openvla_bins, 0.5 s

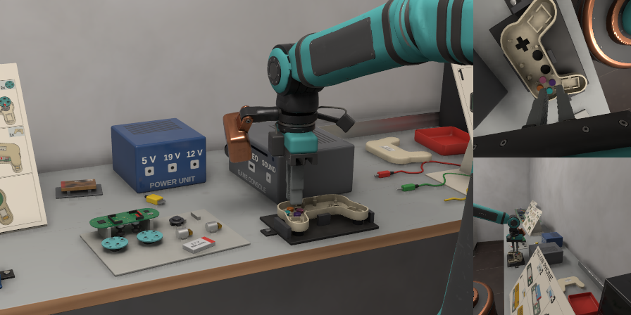R 100 65 1320, 0 95 32, 18 31 -93, 15. Camera 542, 1 -95 -32

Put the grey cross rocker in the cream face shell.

97 109 122 128 91 115 70
